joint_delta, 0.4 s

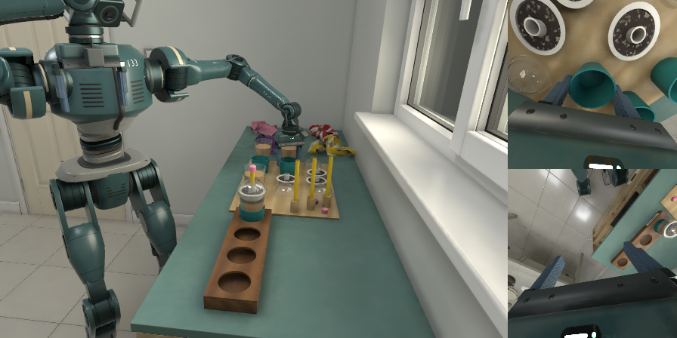R joints 122 38 -89 112 -58 99 -103, 349 -121 392, 0 0 -100, 0 100 0, 110. L joints 79 105 -108 92 -88 61 -36, 234 616 59, 0 0 -100, -37 -93 1, 73. Torso joints 411. Base. Camera 1137 -350 530, -71 61 -36, 65 76 1

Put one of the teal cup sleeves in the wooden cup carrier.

R500501500501500500500500 L501509518510497519503485 B500500500
